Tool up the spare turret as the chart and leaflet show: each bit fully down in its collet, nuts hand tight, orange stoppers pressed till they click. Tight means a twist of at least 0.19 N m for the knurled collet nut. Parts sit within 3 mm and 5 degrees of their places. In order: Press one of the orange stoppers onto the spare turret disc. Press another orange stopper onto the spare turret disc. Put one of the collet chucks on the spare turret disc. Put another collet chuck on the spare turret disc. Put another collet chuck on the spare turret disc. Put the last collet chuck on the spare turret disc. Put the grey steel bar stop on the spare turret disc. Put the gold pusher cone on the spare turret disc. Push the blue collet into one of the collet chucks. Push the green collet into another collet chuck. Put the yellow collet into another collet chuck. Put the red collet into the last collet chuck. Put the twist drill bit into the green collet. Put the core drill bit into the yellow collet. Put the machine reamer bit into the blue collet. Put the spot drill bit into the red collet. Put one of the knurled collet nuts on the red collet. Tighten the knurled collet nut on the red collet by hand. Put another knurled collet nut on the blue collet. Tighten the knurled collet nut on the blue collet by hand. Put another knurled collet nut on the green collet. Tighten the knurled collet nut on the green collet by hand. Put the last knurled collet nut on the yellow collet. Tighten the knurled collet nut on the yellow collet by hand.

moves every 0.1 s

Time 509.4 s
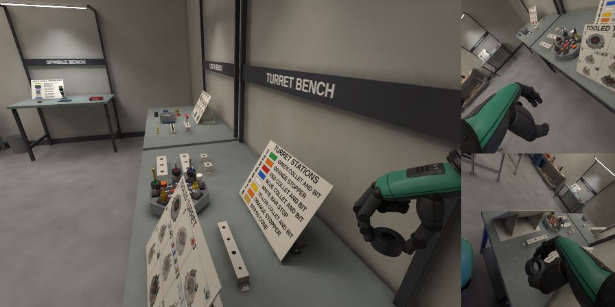C523 R561565317500600500420500560034t516521624i524571625m506570625r490543556l478542551e626529235 L384561321499600499516499401044t515483625i524424625m506424625r490459566l478461559e371544220 E492522

B498515500
B497521500
B496527500
B495531500
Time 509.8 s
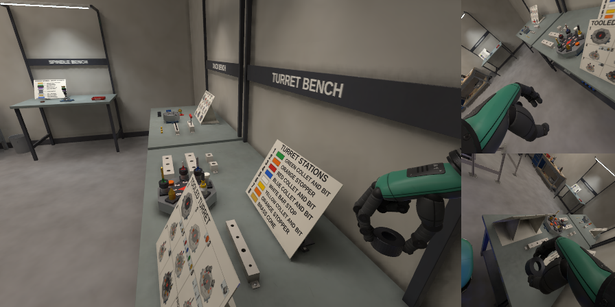C523 R561564317500600500420500560034t516521624i524571625m506570625r490543556l478542551e628529236 L384561321499600499516499401044t515483625i524424625m506424625r490459566l478461559e373544220 E492522

B494536500
B494540500
B494544500
B493547500
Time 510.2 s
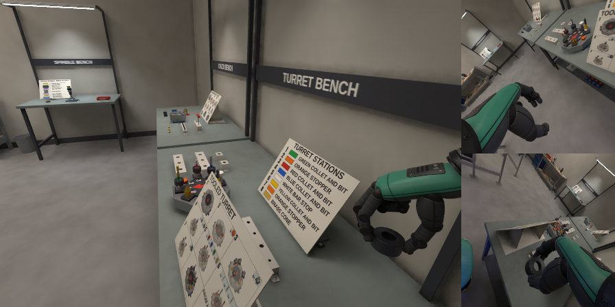C523 R561564317500600500420500560034t516521624i524571625m506570625r490543556l478542551e629529236 L384561321499600499516499401044t515483625i524424625m506424625r490459566l478461559e374544221 E492522

R498499500 B492551500
B492553501
B492554501
B492554500
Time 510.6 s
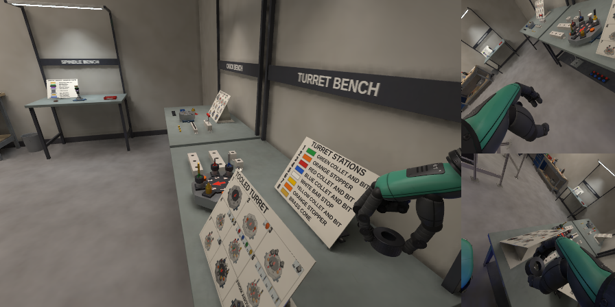C523 R561564317500600500420500560034t516521624i524571625m506570625r490543556l478542551e630529236 L384561321500600499516499401044t515483625i524424625m506424625r490459566l478461559e375544221 E492522

Rt500519496 B491554500
B491554500
B492552500
B493551500
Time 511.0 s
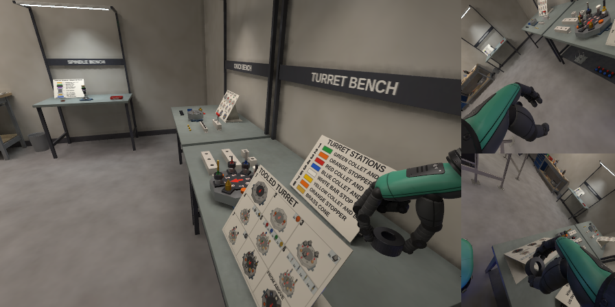C523 R561564317500600500420500560035t515521624i524571625m506570625r490543556l478542551e630529236 L384561321500600499516499401044t515483625i524424625m506424625r490459566l478461559e375544221 E492522

B493548500
B493545500
B494541500
B494537500
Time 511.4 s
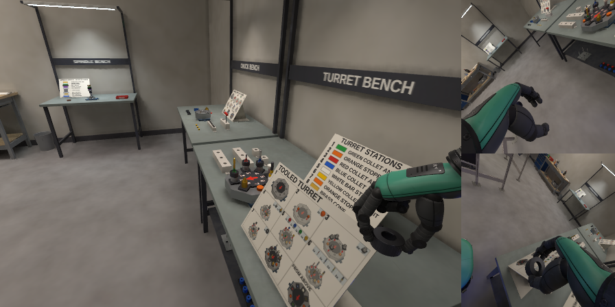C523 R561564317500600500420500560035t515521624i524571625m506570625r490543556l478542551e627529235 L384562321500600499516499401044t515483625i524424625m506424625r490459566l478461559e372544220 E492522

B495532500
B496527500
B497522500
B497516500
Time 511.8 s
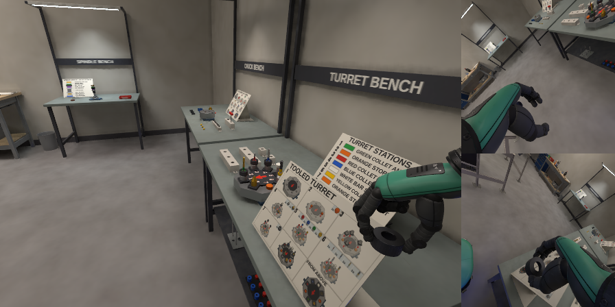C523 R561564317500600500420500560035t515521624i524571625m506570625r490543556l478542551e627529236 L384562321500600499516499401044t515483625i524424625m506424625r490459566l478461559e372544220 E492522

B498510500
hold
B502501500
B504502499
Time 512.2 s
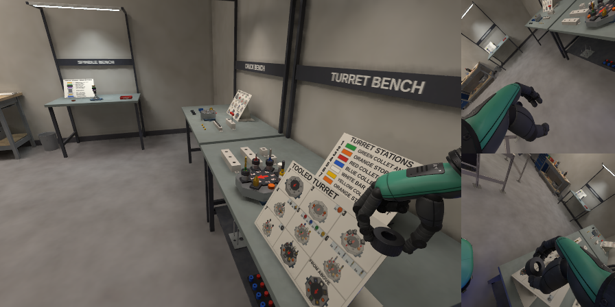C523 R561564317500600500420500560035t515521624i524571625m506570625r490543556l478542551e627529236 L384561322500600499516499401044t515483625i524424625m506424625r490459566l478461559e372544221 E492522

B507504497
Rt502519496 B509505495
L497501501500500500500 B513506494
B515508492
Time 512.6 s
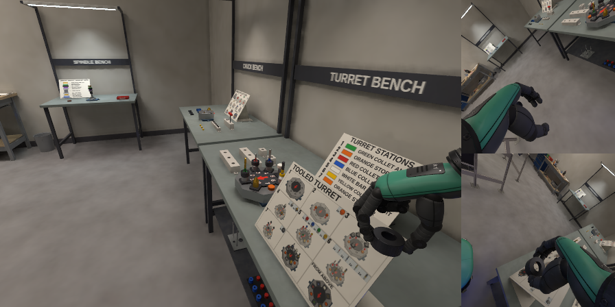C523 R561564317500600500420500560035t515521624i524571625m506570625r490543556l478542551e627529236 L384561322500600499516499401044t515483625i524424625m506424625r490459566l478461559e372544220 E492522

B518509491
B520510490
B523512489
B526514487
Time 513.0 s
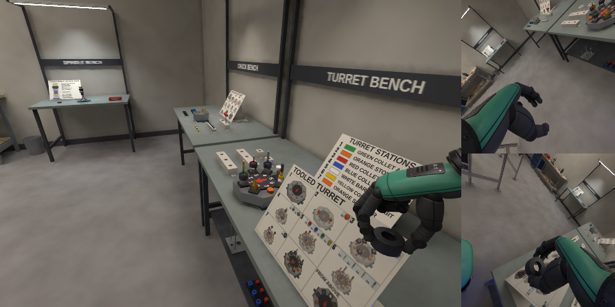C523 R561564317500600500420500560035t515521624i524571625m506570625r490543556l478542551e627529235 L384561322499600499515499401044t515483625i524424625m506424625r490459566l478461559e372544219 E492522

B529515486
B531516485
B533517484
B535518483
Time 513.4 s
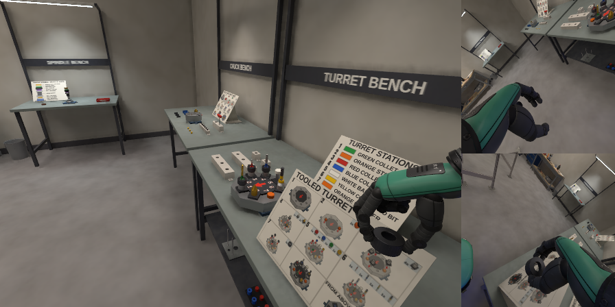C523 R561564317500600500420500560035t515521624i524571625m506570625r490543556l478542551e628529235 L384561322499600499516499401044t515483625i524424625m506424625r490459566l478461559e373544218 E492522

B537519482
B539520481
B541521480
B542522479
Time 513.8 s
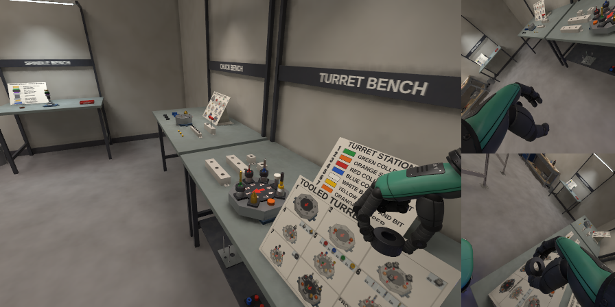C523 R561564317500600500420500560035t515521624i524571625m506570625r490543556l478542551e628529235 L384561322499600499516499401044t515483625i524424625m506424625r490459566l478461559e373544218 E492522

B544523478
L500500500 B546523478
B547524477
B547525477
